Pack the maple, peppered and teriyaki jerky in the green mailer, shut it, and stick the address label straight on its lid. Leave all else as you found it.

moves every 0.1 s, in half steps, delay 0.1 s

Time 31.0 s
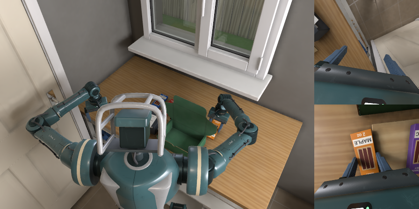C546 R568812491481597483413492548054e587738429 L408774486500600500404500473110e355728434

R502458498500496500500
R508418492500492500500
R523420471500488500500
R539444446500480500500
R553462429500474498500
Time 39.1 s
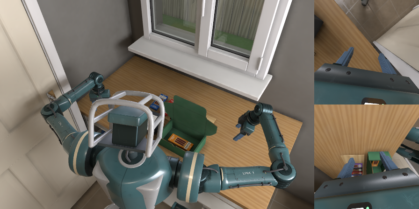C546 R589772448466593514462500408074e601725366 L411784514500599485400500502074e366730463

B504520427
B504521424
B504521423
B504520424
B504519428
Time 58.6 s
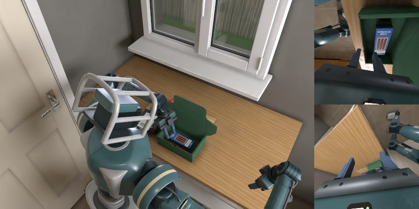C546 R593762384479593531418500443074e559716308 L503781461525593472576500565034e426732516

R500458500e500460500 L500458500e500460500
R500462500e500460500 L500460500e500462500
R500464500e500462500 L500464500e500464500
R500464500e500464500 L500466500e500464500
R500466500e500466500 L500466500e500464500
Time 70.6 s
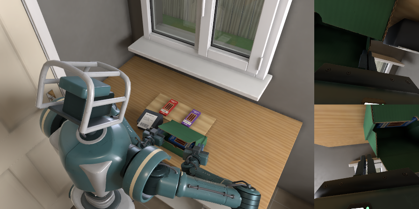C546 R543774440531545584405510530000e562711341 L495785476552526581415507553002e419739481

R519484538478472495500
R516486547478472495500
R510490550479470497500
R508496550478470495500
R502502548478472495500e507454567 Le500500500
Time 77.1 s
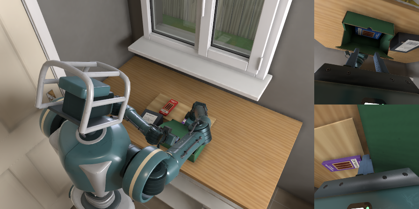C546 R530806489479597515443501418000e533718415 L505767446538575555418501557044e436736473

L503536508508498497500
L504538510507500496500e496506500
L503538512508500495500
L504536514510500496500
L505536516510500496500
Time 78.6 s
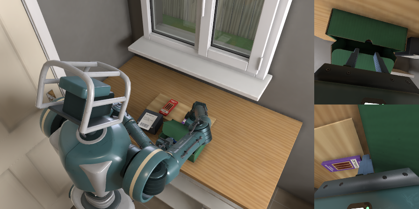C546 R530806489479597514443500418000e533718415 L511789455548553570417500556045e435742470

hold
hold
R499504503510500494500 L500504500
R502502506520500487500 L498508497
R504500507525500484500 L498516497
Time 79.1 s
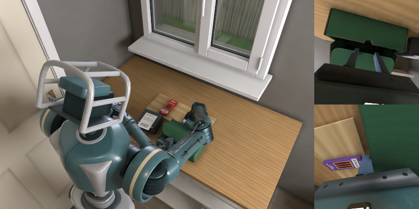C546 R530806489483596521444508418000e536715413 L511789454548553570417500556045e435742469

R504498507525500484500 L499522498
R504498507525500484500 L499516498
R504496507525500484500e517474489 L499506498
R503496505525502484500e516482488 L499500498
R502498503524500485500e512488490 L499500498
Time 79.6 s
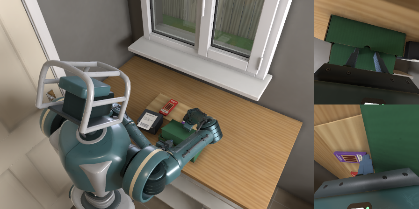C546 R532804492499591542447535423000e542708409 L510792453547554570417500556045e434744468

R498500501516500492500
hold
hold
hold
R500504500505500497500 L485480481
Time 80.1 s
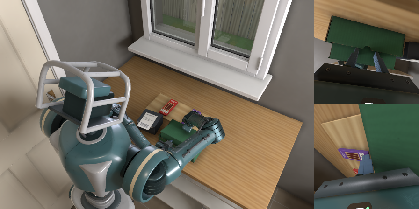C546 R532803492502588548449542425000e543707409 L510793453547554570417500556045e434744468

R501504502508500495500e506512491 L473466461e507498496
R502500503515500490500e513520480 L480476468
R503498505524502485500 L495492489
R504496507529502482500
R504492507531500482500 L500500500
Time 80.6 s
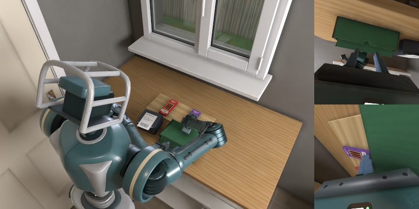C546 R532802493511579560455558432000e546712404 L506788447547553570417500556045e435744467

R504490507533500481500
R504490507532500480500
R503494505522502486500
hold
R501506502
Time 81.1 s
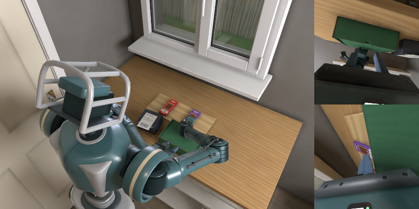C546 R533799494520564574463575445000e548722396 L506788447548553570417500556045e435744467

hold
hold
Le485522491
L500502500e466546479
Le457556470
Le456556464
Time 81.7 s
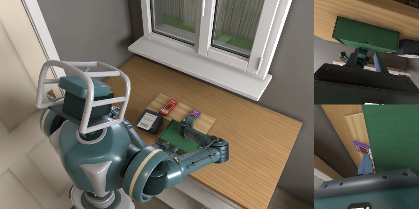C546 R533799494520564574463575445000e548722396 L506788447547554570417500556045e429752464

Le458552460
L500502500e459548455
L498502501e461544449
L498502501503500501500e462540444
Le466538439
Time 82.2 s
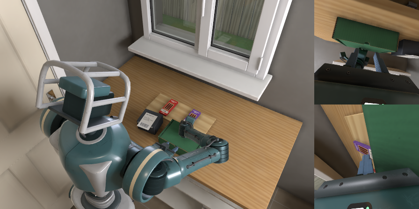C546 R533799494520564574463575445000e548722396 L506788447548553570417500556045e417765450

L500502500500500500500e467534433
R500496500 L493494504501500502481e467526445
R504462495501500502500 L476472515503502505500e470512483
R510436486496500505500 L461458525507504507500
R523448469486500511500e529426486 L458472527514508515500
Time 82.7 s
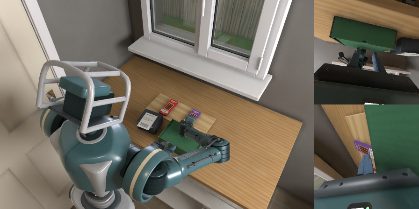C546 R534793493520565573462574444000e552716394 L502784450547553571418497557026e409770442

R532476454476500518500e525418487 L463490524519510523500
R537486446472500520500 L468498520522512527500
R537488443471500521500e515428483 L468498520522512527500
R540488444471500521500e514448474 L466498521521510525500e491494515
R538486445471500521500e517474463 L465498522521510525500e480488532
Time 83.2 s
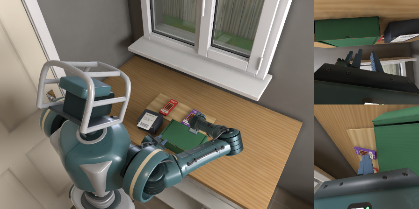C546 R543787479507583556451551429000e557696389 L492781456543549575428468562026e403769450

R537486443470500519500e520502457 L465500520521512525500
R535488443468498520500 L466498521521512525500
R535488443469498522500 L466498521522512527500
R533486444471500521500 L466498521522512527500
R535486443469500522500 L466498521521512525500
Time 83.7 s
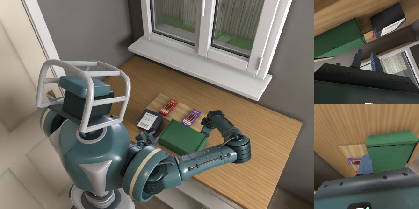C546 R553783463489595529444519419000e561697379 L482781462541544580447440560026e396765459

R530486450474498519500 L468498520521510525500
R516492473485498510500 L466498521522510527500
L465498520522512527500e470490519
R500500500 L465498520521512525500e464494514
R500500500 L467498519521512525500e466490514
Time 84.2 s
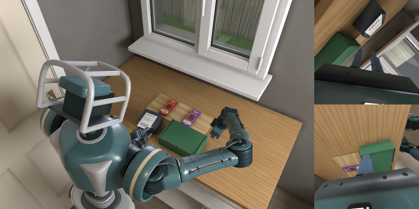C546 R558781454478597514444500417000e561698378 L473780468540537584471418550026e388761465

L468496520521512525500e471482521
Re499494503 L468498520521510525500e473478524
L468498520521510525500
L468498520522512527500
L468498520522512527500
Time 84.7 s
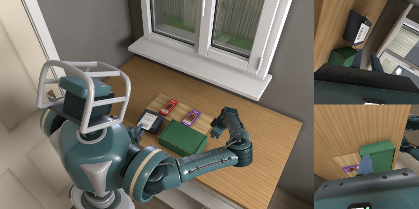C546 R558780455479597514444500417000e561697378 L464779473542530586498406534026e380755471

L472498515518510522500
L485498510510506512500
hold
L500500500
hold
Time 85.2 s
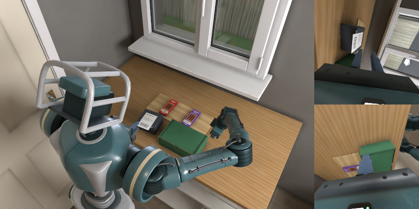C546 R558781454479597514444500417000e561697378 L459779476544526586512403523026e376752473

L500512500
L505548504
L511574510e514514489
L515568516e517510494
L518548524e513504499
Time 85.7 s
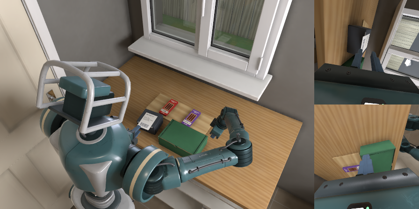C546 R558781454479597514444500417000e561697378 L461791478543526586512403523026e378755471

L520526535e510498505
L518508536500500500474e507492512
L511500524
L504500510
L500500504
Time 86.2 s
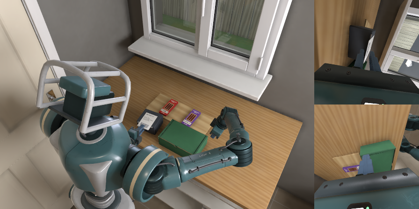C546 R558781454479597514444500417000e561697378 L465795485543526586512403523008e380754473

L502500503
hold
hold
hold
hold
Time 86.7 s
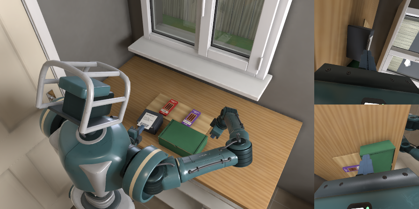C546 R558780454479597514444500417000e561697378 L465794485544524587510403521000e380754473

L498486497
L495462489
L491446478
L485444469
L483448459
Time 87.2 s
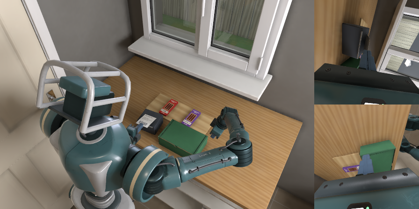C546 R558780454479597514444500417000e561697378 L463784481544526586512403523000e378752474

L488454451e505506497
L513466454500502500500e523516488
L545480462500504500500e535532473
L574494472500506500500
L595502478500506500500
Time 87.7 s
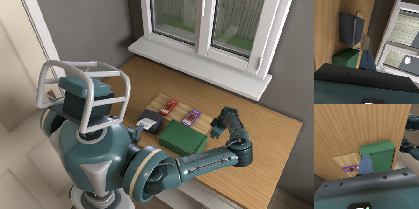C546 R558781454479597514444500417000e561697378 L470776470546526585513403523000e386758469

L606504480500506500500
L606506480500508500500
L606506480500508500500e584504480
L603506480500508500500e583498478
L606504480500508500500e580496473
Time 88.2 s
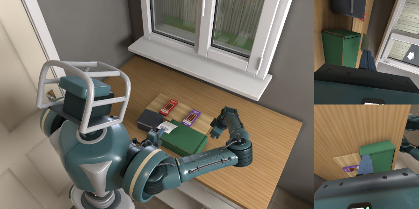C546 R558780454479597514444500417000e561697378 L500777464551525582514403521000e410761462

L597506481498508501500e573494473
L557504490
L518502495
L500500500499502498500
hold
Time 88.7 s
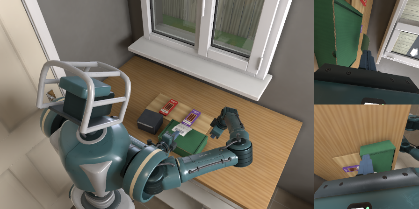C546 R558781454479597514444500417000e561697378 L513778462554526580515403521000e420760458

hold
R466504521 L506520494
R432508543 L509540487500498500500
R421510550e480500551 L503546486
R422510549e479496556 L500542488
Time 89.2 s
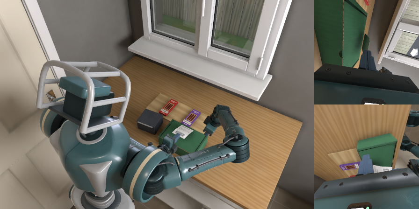C546 R546782462479597514444500417000e559698386 L514785460554526580514403522000e421762454

R424514548e473504555 L495538489e500504493
R426520547e470512554 L493534488e497504488
R435536543501500502500e468522554 L496520493
R444550538
R468548520
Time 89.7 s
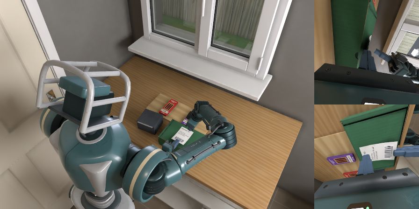C546 R527790474478597514444500417000e550702401 L513792458554526580514403522000e421763452

R490536506 L500500500500500500510
R500520500
hold
hold
hold
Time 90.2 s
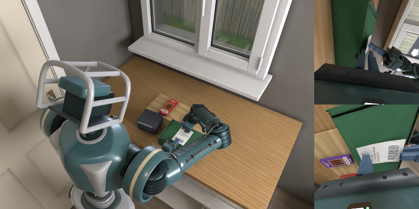C546 R526795475478597515444500417000e549706402 L513792458554526580514403522010e421763452

L499498498
L497498495
L495500492
L491500486
L484496475
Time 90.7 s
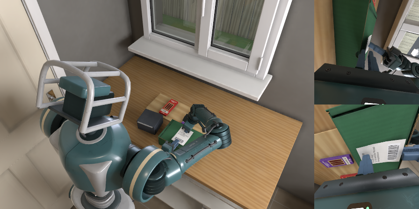C546 R526795475478597515444500417000e549706402 L512791456554526580514403522010e420764451

L476496463
L481498474
hold
L500500500
hold
hold
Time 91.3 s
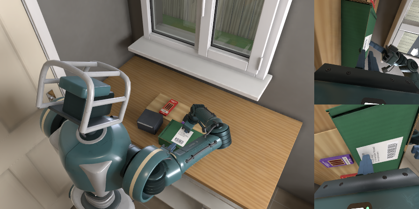C546 R526795475478596515444500417000e549706402 L509791451554526580514403522010e418765449

hold
R501506502 L480484513500500500540
L459470528500500500540
R500490500 L450466537500500500540
R496476493 L451466536500500500539e459490543
R479480471 L452464533e460486542
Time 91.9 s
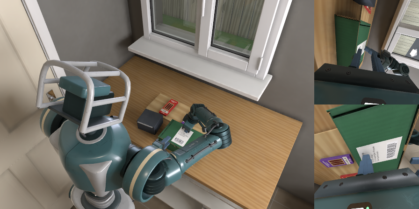C546 R526793475478597515444500417000e549704401 L498784457554526580515404522038e409764458

R467498452 L451464531e458486538
R476518463 L452466533500498500500e458486534
R491528486 L457468532e460484530
R498522497 L472480520
R500506500
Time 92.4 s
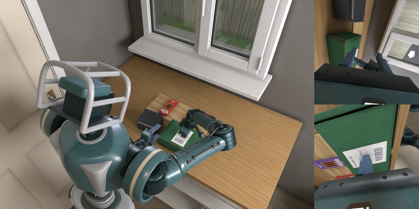C546 R521795467479597515444500417000e552703398 L487775465554526580514404522059e398760467

R498490497 L500500500
R495476492
R480480472e510474486
R467498452e511476484 L500500500
R476518463
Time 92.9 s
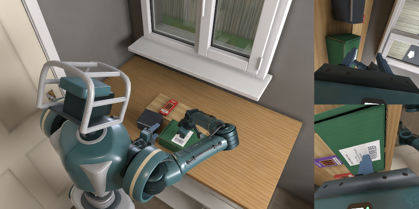C546 R517793461479597515444500417000e554699395 L487775465553526580514404522059e398760467

R491528486
R496522498
R497502499500500500540
R499472498500500500540
R503438498498498501540
